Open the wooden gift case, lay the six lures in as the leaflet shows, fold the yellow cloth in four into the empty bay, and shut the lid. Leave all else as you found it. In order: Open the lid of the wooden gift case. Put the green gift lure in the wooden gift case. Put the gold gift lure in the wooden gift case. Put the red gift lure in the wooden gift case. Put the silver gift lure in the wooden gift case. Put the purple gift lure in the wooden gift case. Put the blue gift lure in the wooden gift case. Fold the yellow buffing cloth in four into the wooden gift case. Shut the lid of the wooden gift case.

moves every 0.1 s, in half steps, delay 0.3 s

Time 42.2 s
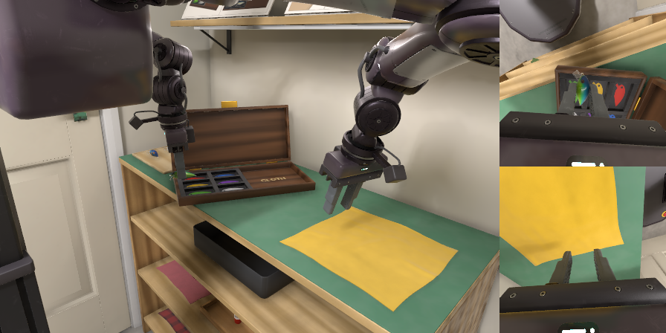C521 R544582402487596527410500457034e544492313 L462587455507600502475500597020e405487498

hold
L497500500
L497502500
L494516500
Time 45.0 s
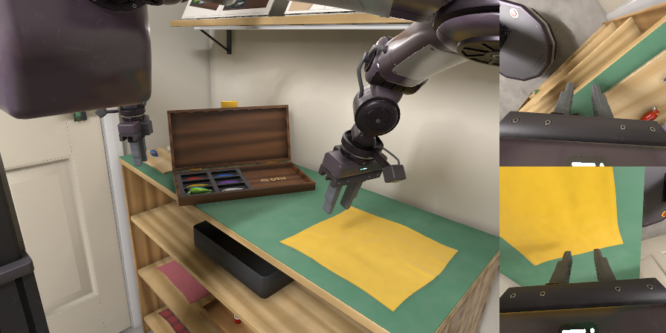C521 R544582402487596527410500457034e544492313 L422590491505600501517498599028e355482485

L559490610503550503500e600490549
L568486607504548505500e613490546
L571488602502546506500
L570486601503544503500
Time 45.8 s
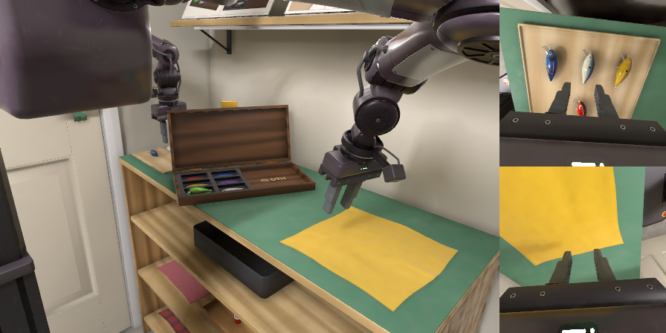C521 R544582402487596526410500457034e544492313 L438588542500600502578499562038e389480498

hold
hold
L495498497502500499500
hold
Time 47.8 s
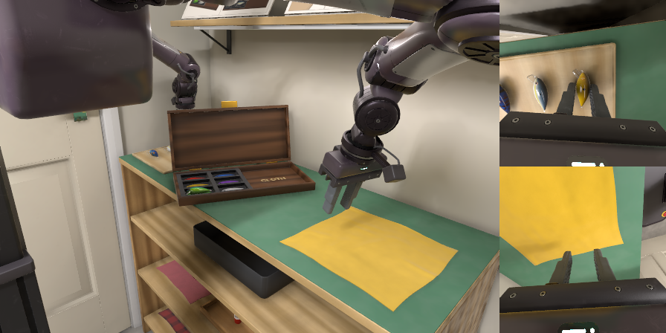C521 R544582402487596527410500457034e544492313 L447599555498600503588500547022e413492496

L492458491500498500500
L485428479499492498500
L462446446500478497500e397468515
L443478415500466497500e367500501
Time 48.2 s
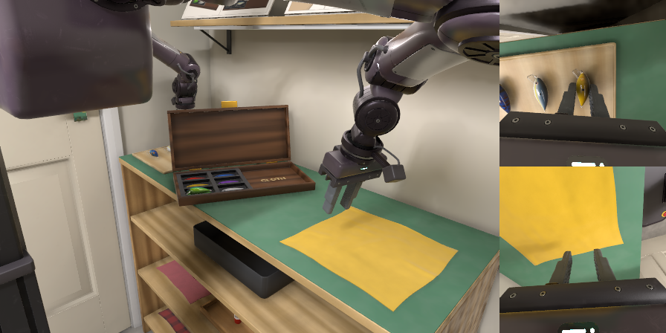C521 R544582402487596527410500457034e544492313 L446599555498600503588500547020e413492496

L431494404499460496500e372504489
L429506398499456496500
L430512394499454496500
L431512391497454497500
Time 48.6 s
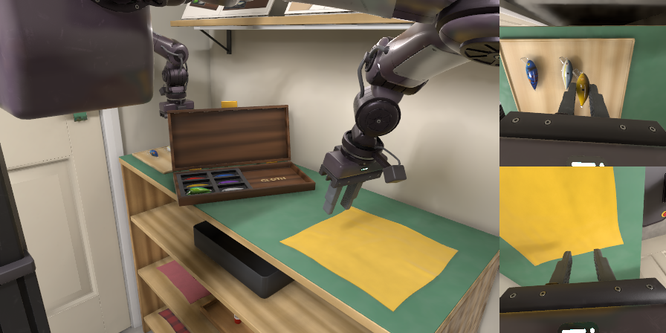C521 R544582402487596527410500457034e544492313 L437588542500600503577498563020e382484497

L442508386497454497500
L457506379496452495500
L488500379498454494500
L517496378497456497500
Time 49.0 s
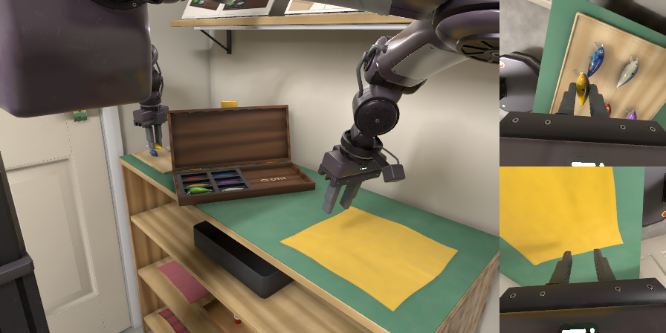C521 R544582402487596527410500457034e544492313 L424590521502600503554497584020e364484491

L541492378497456497500
L555488382496458495500
L560488386496460495500e558514534
L562488391497462497500e583520542
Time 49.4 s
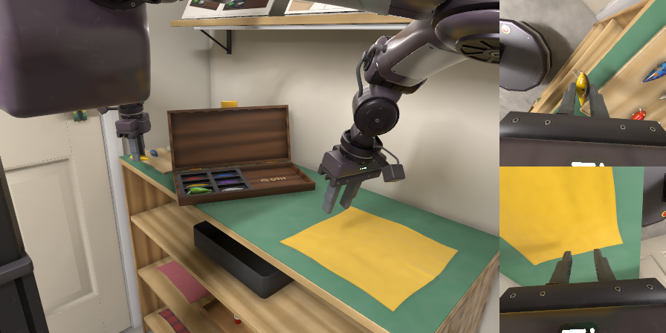C521 R544581402487596527410500457034e544492313 L420590495504600503521497598020e354483484

L579486411496466498500e610526545
L599488434496470498500
L611492476499478498500
L614496513499488498500
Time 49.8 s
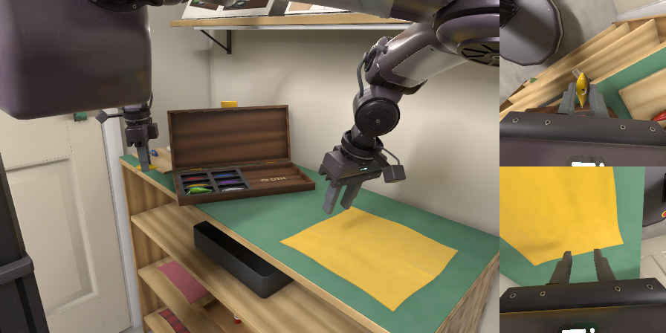C521 R544582402487596526410500457034e544492313 L433588470506600503491498600020e366487491

L587510525
L552530521
L522526510
L505510503
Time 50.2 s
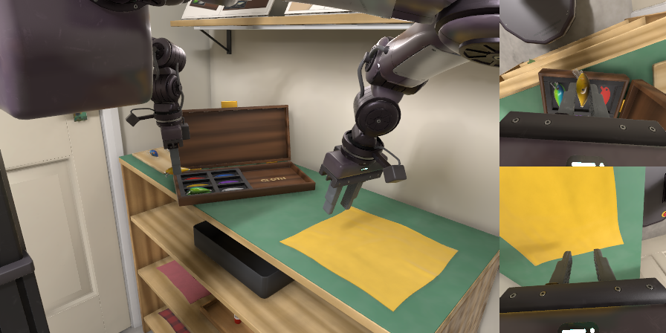C521 R544582402487596527410500457034e544492313 L458586463507600502475500597020e393492497

L498500501
hold
hold
hold
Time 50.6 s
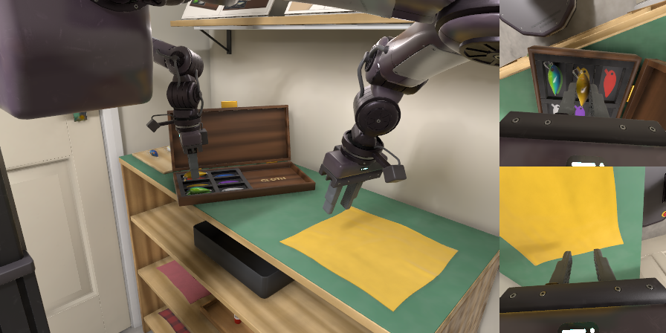C521 R544582402487596527410500457034e544492313 L465591466507600502474500597020e399495497

hold
L496500501
hold
hold
hold
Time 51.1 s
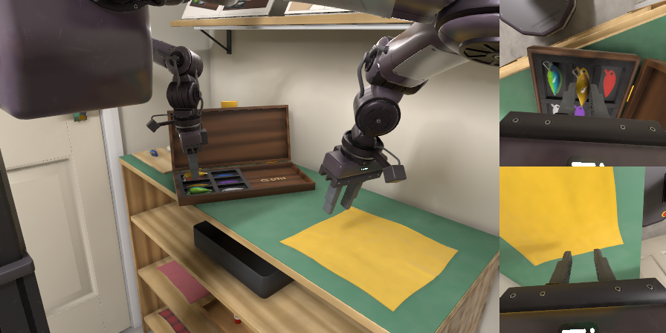C521 R544582402487596527410500457034e544492313 L465591466507600502474500597020e399495497

L497514500e510498499
L497530500500500500508e511506498
L498524501
L497512500
hold
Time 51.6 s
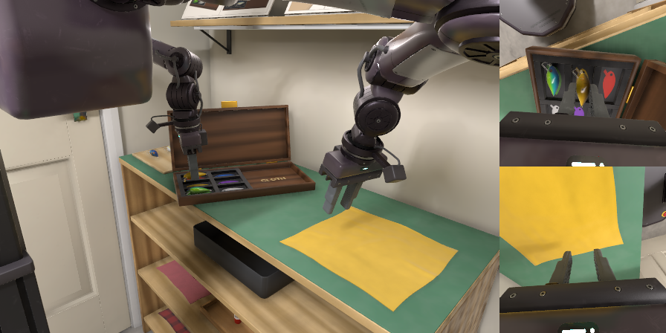C521 R544582402487596527410500457034e544492313 L465593466507600502474500597020e399494497

L497502500
hold
hold
hold
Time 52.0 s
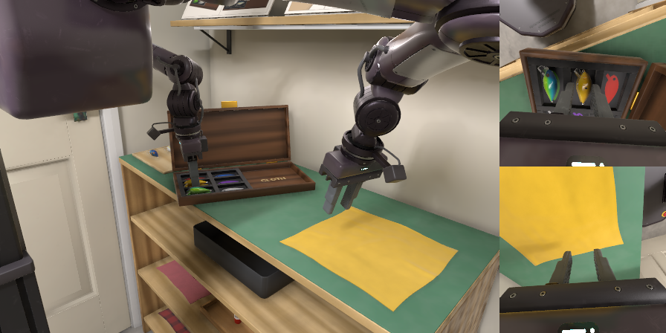C521 R544582402487596527410500457034e544492313 L465596466507600502474500597028e400496497

hold
L490464498
L478432493
L444444477
L406476467
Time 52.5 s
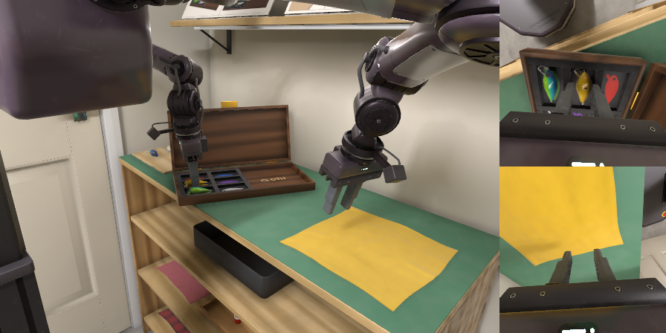C521 R544582402487596527410500457034e544492313 L465595466507600502474500597028e400496496

L388498483500506500500
L387510512500512500500
L403512549500518500500
L421512580498524501500
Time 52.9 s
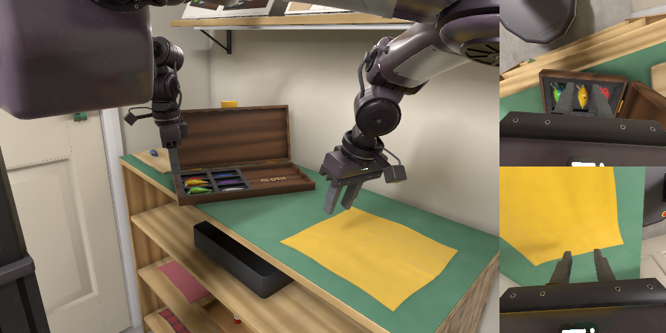C521 R544582402487596527410500457034e544492313 L450586462508600502475500597028e388492497

L436512597498526501500
L444510603500526500500
L448510605502528499500
L453508606502530499510
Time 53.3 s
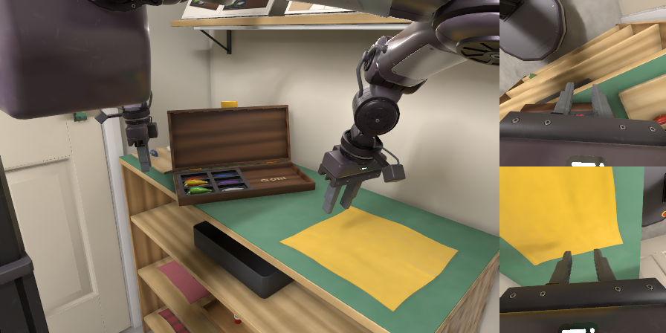C521 R544581402487596527410500457034e544492313 L430589475507600500490500599028e362487489

L485504605500538500500
L523498604500544500500e548502535
L564492587500546497500
L591484570502546499500
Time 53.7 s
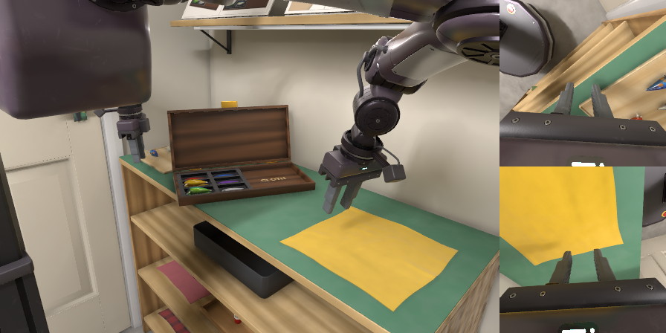C521 R544581402487596527410500457034e544492313 L419591499508600499512501599028e352483483

L601484553502544499500
L599486545502540499500
L575498533502532499500
L548510522502520499500
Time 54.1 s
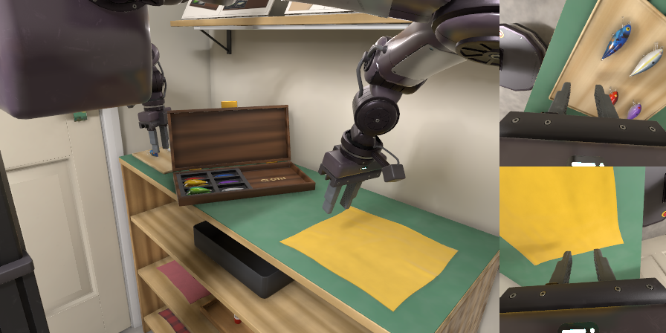C521 R544582402487596526410500457034e544492313 L435589518508600495546501589038e367485492

L520510512502510499500
hold
hold
hold
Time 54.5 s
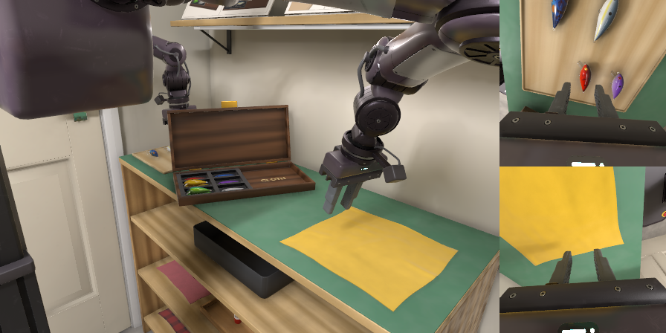C521 R544582402487596527410500457034e544492313 L450590525508599494564500577038e386487497

L496506501500500500500
L492512506500502500500
L494524505
L497534500500500500497
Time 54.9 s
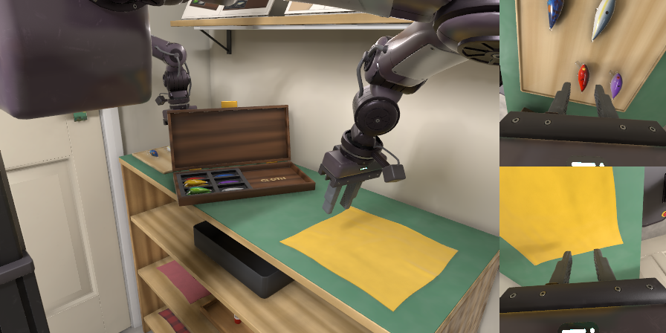C521 R544582402487596527410500457034e544492313 L450590525508599494564500577038e386487497

L499532498500500500496
L499524498
L499512498
L499504498500500500497e511498501
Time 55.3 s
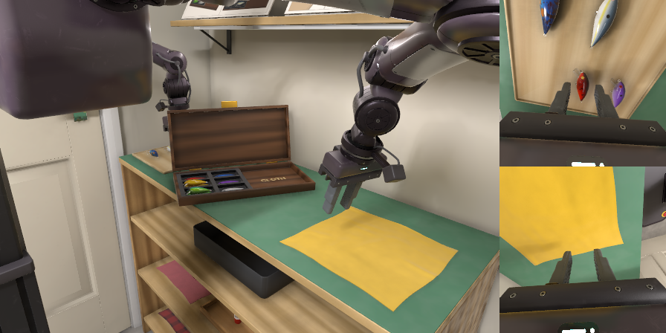C521 R544582402487596527410500457034e544492313 L449596526508599493565500576038e388489497

L499498498
L499498498500500500497
L499498498
L499498498500500500497
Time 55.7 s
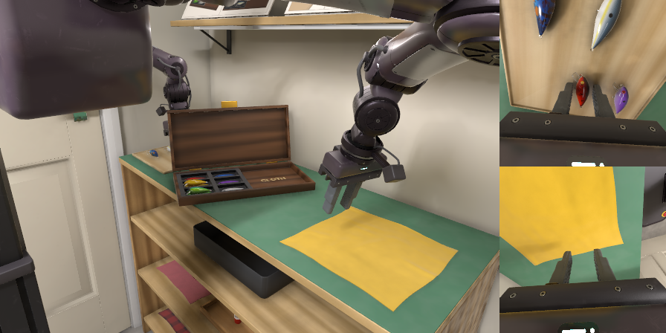C521 R544582402487596527410500457034e544492313 L449599526508599493565500576031e389490497

hold
L499498498500500500497
hold
L499498498502500499497
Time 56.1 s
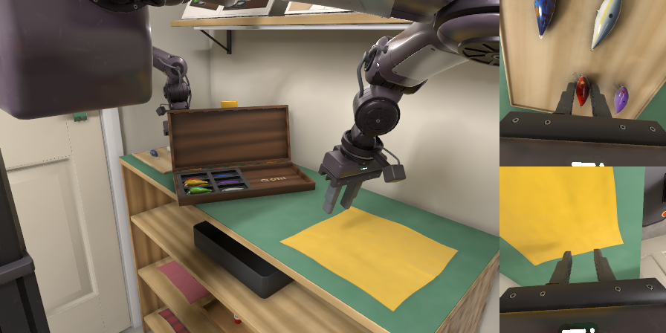C521 R544582402487596527410500457034e544492313 L449599526508599493565500576025e389490497

hold
L497498497500500500500
L495478497
L490440495500496500497
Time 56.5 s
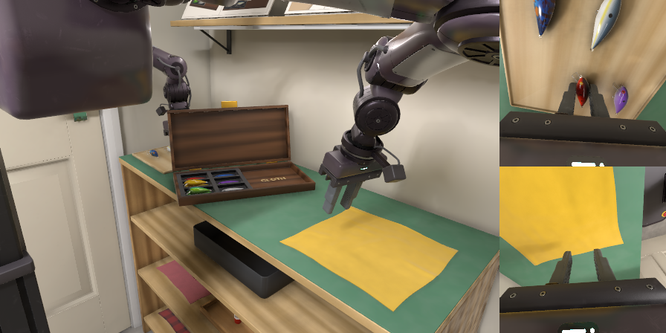C521 R544582402487596527410500457034e544492313 L449599526508599494565500576020e389490497

L467434480501486502500
L428464459504470502500
L399494444504458502500
L391508440504454502500
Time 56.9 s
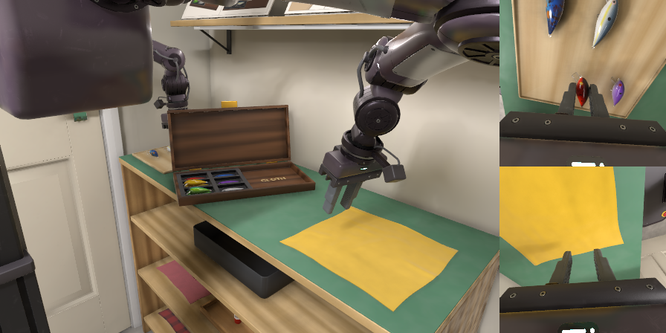C521 R544582402487596527410500457034e544492313 L446590524508600494561500579020e382486496

L406512430504454502500
L430510412504452502500
L467504397504454502500
L507496389503462500500
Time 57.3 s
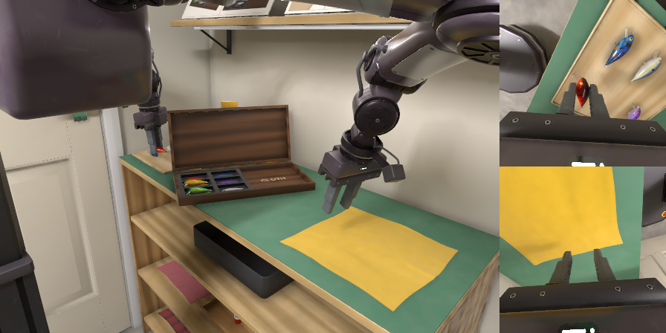C521 R544581402487596527410500457034e544492313 L426590513508600500535497594020e363485490

L539492388502468499500
L551490391503470500500e551512535
L557488394503472500500e577520544
L563486399502472499500e601526548
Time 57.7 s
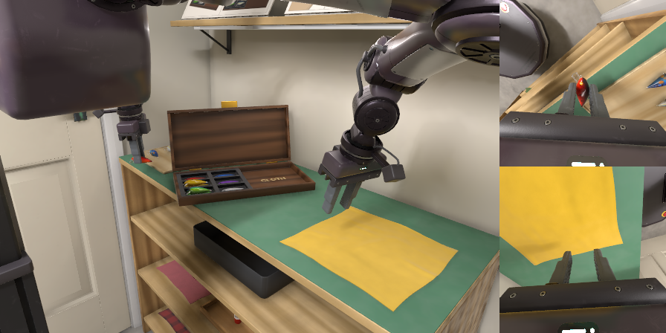C521 R544581402487596527410500457034e544492313 L424590487506600506501494600020e354484484

L575488425502474499500e623530545
L593488470502478499500e629522534
L601490519502484499500e606512520
L593492557e574498510
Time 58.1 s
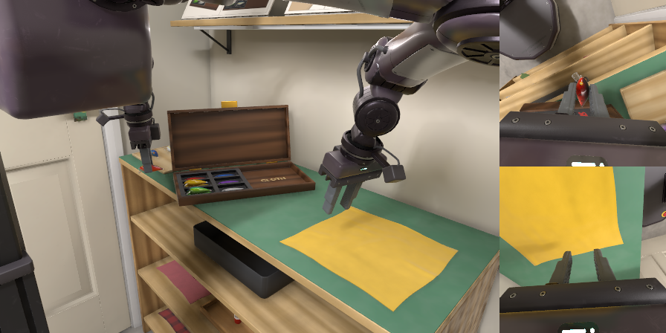C521 R544582402487596526410500456034e544492313 L436588468505599509483492598020e368488492

L570504564
L542526546
L518530524
L505516509
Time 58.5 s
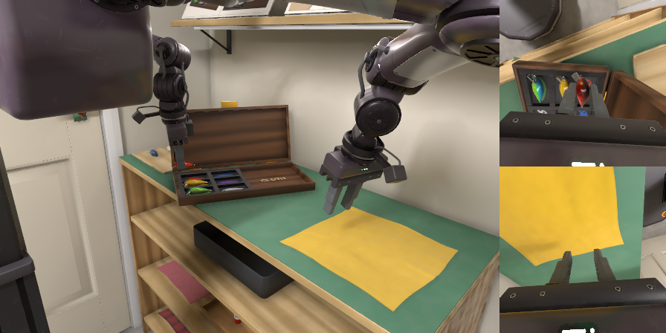C521 R544582402487596527410500457034e544492313 L457586474505599511473491596020e391491497

hold
hold
hold
L497516500
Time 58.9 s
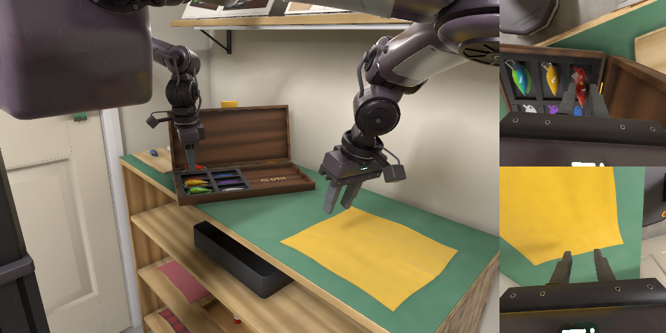C521 R544582402487596527410500457034e544492313 L462591479505599510474491596020e395492497

L499530498500498500508
L497524497
L499512498
hold
hold
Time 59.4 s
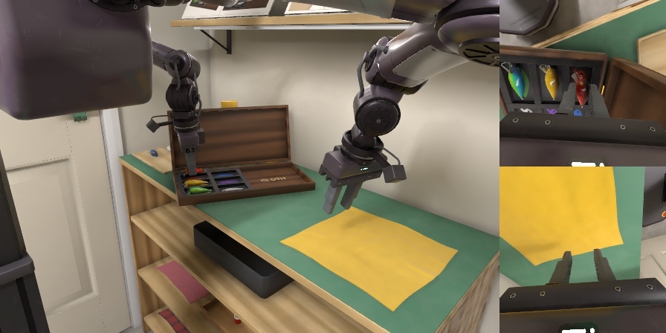C521 R544582402487596527410500457034e544492313 L462594479505599510473491596020e396494497

hold
hold
hold
L492462494
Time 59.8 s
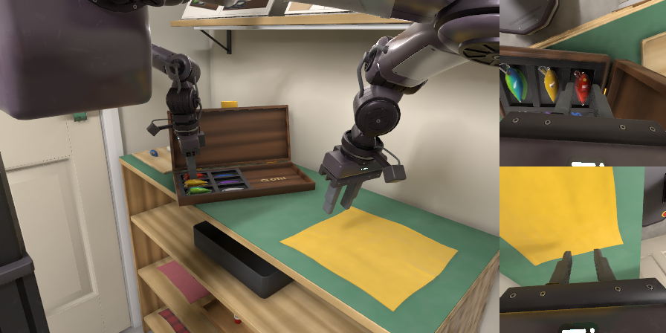C521 R544582402487596527410500457034e544492313 L462596479505599510473491596028e396495497

L479428481
L451444452e470476502
L420480429501502502500e462492498
L398502442501510502500e433498492
L390514476500518503500e401494482
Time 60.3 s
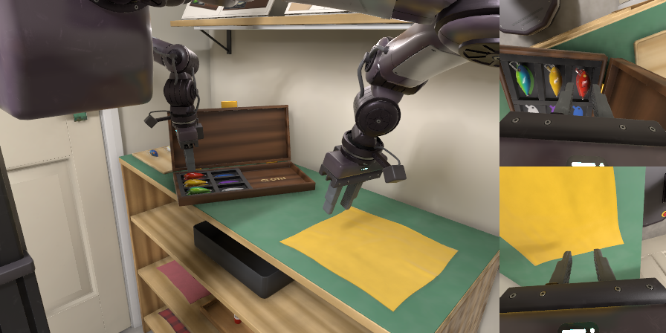C521 R544582402487596527410500457034e544492313 L460588477505599510473491596028e393492497

L401516532498526504500e381482468
L417514581498532504500e384470457
L431512607498536504500
L439510610498536504500
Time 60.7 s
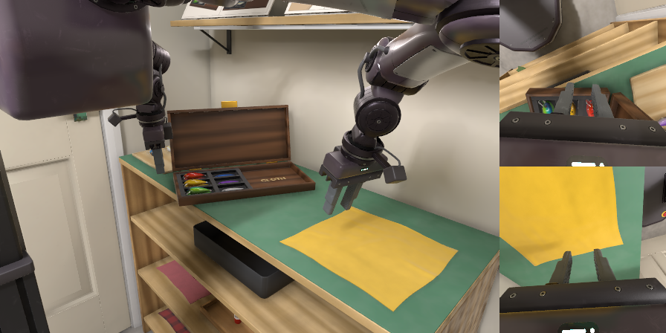C521 R544582401487596527410500457034e544492313 L440587466505599511480490598028e378490495

L446510612500538506500
L456508614500542506510
L477502617498546507500
L501496621498552507500
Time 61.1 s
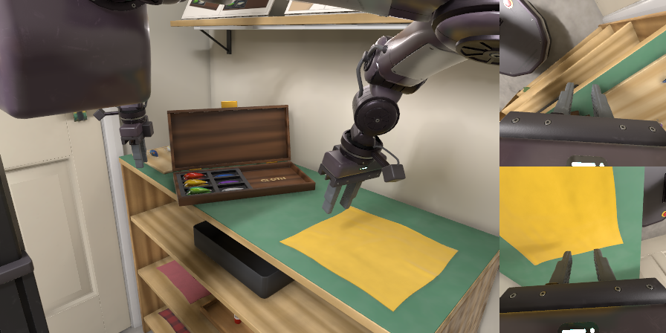C521 R544581402487596527410500457034e544492313 L423590487504600508506492600028e356484486

L532490617500556506500
L551486609498556507500e589504545
L559482602497554505500e604496545
L555484595498550504500e604500535
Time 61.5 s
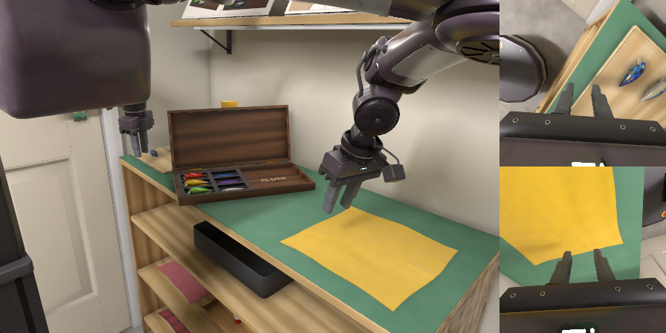C521 R544581402487596527410500457034e544492313 L418591514502600505540495591028e357484487

L539498570501538504500
L524512543501524502500
L508510519501512502500
hold
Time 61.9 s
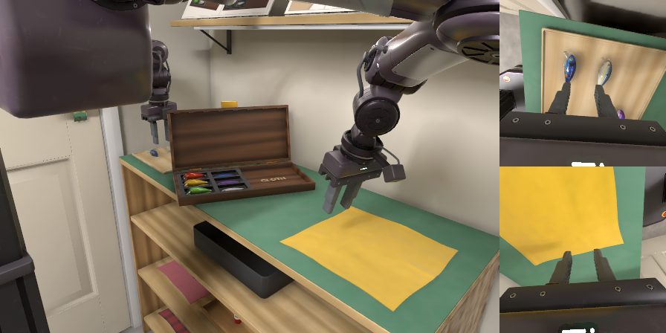C521 R544582402487596526410500457034e544492313 L430588538499600502574499567038e378484496

hold
L499498498
hold
L500512500500502500500
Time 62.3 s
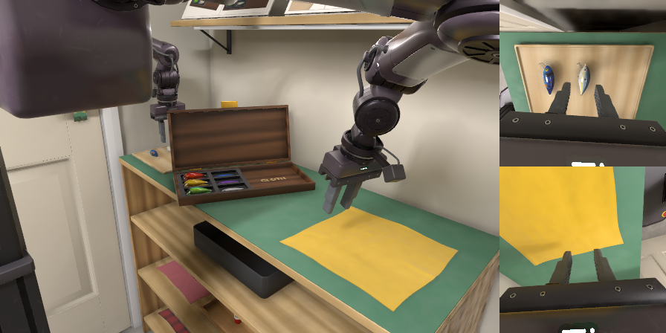C521 R544582402487596527410500457034e544492313 L433590544498600502581500558038e386486497

L498534504500506500500
L495542504500508500497
L498534501
L499520498
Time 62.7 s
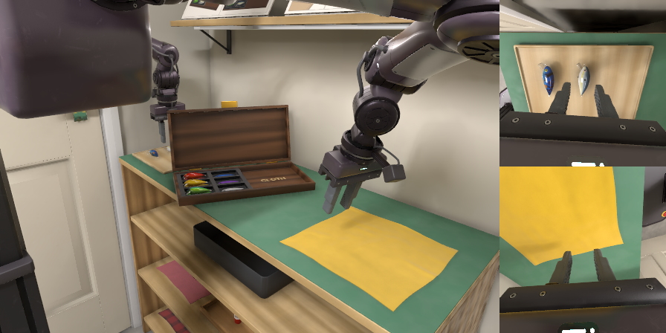C521 R544582402487596527410500457034e544492313 L434591544498600503582500558038e387486497

L497508497500500500496
hold
L500498497500500500497
hold
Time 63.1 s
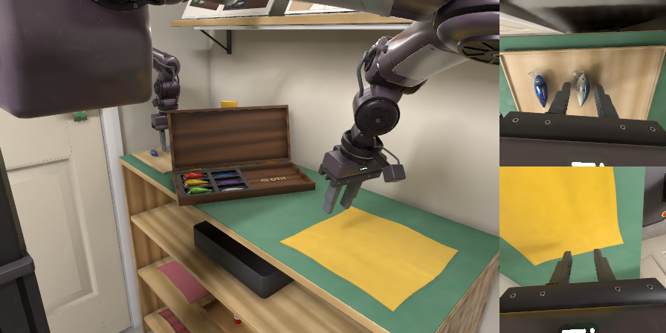C521 R544582402487596526410500457034e544492313 L433599545498600502584500555038e390490497

L499498498500500500497
hold
L497498497502500499497
hold
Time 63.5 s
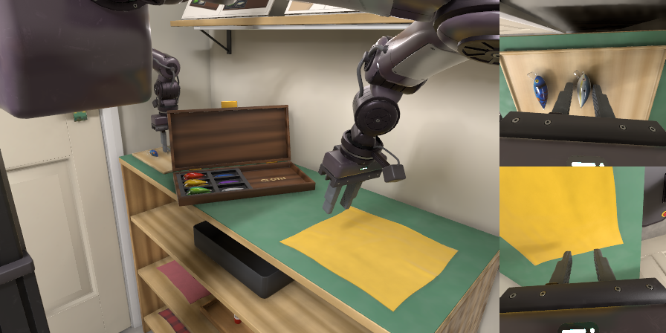C521 R544582402487596527410500457034e544492313 L433599545498600502584500555031e390490497

L499498498500500500497
hold
L500498497500500500497
hold
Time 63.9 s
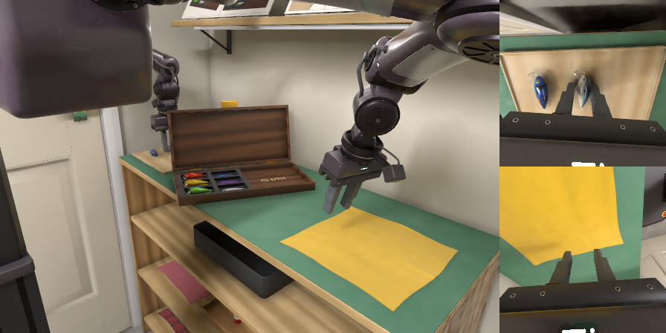C521 R544582402487596527410500457034e544492313 L433599545499600503584500555025e389490497

L497490497500498500497
L496458493500496500500
L490428482500492500500
L470444447500474497500
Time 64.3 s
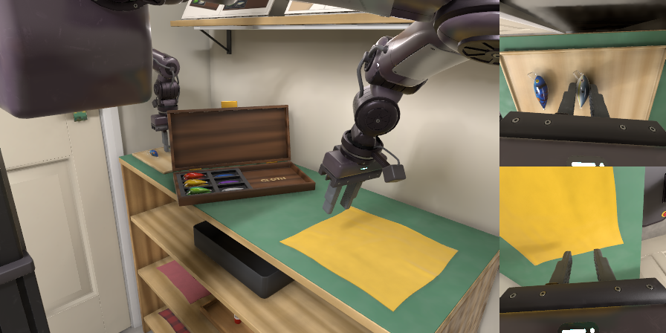C521 R544582402487596527410500457034e544492313 L433599544498600502583500555020e389490497

L452480410499456496500
L442504392498446494500
L443512391499444493500
L454514387499444496500
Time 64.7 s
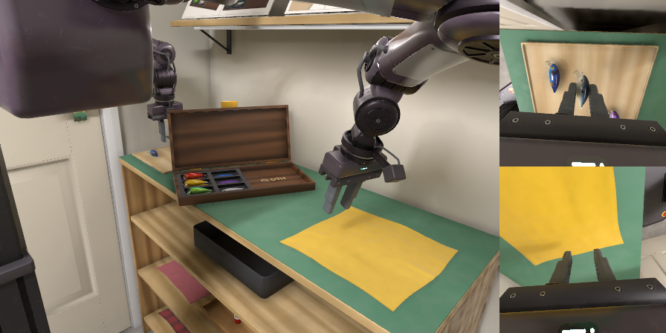C521 R544582402487596527410500457034e544492313 L431589539499600503577499563019e379485496

L470510381498446494500
L498502378498450494500
L524494380496454495500
L545492383496460495500
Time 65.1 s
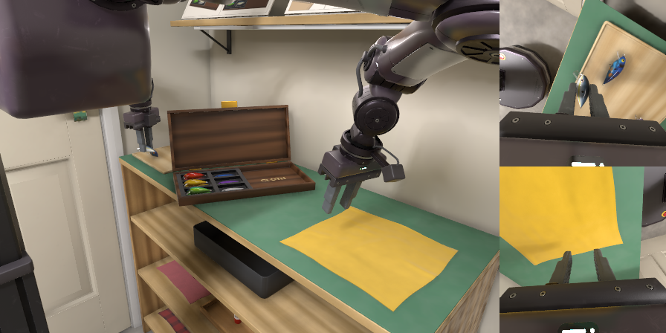C521 R544581402487596527410500457034e544492313 L418590515502600503545497589019e358484487

L554490385497462497500e542508527
L558488390497464497500e560510536
L561486396497464497500e571520540
L570488401496468498500e600530543
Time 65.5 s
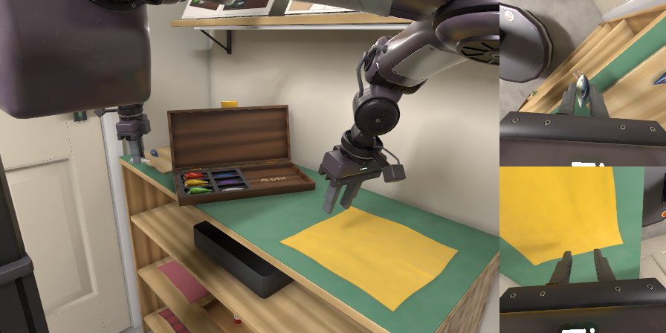C521 R544581402487596527410500457034e544492313 L423590489506600502511497599019e354484484

L587490417497472497500e627532541
L604492446497480497500e638526529
L616494472499488498500
L623494493499494498500
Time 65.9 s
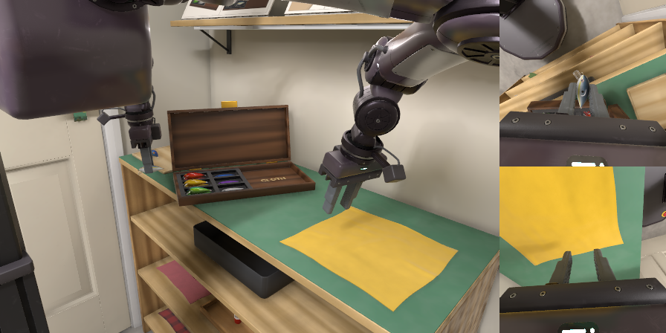C521 R544582402487596527410500457034e544492313 L437587465507600502484499599019e371488493

L622496504
L621496510
L614500510
L583516508e576504478
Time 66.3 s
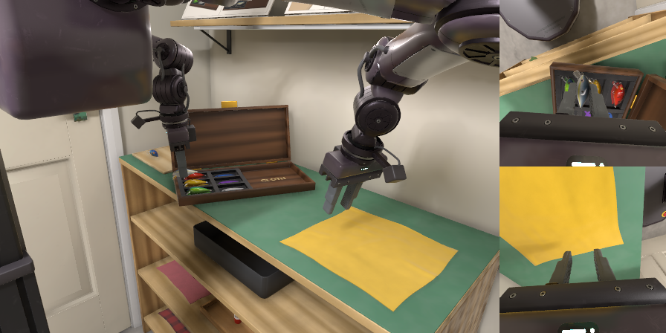C521 R544582402487596527410500457034e544492313 L463586458508600502474500597019e400493497

L548532504e545510482
L518524503
hold
hold
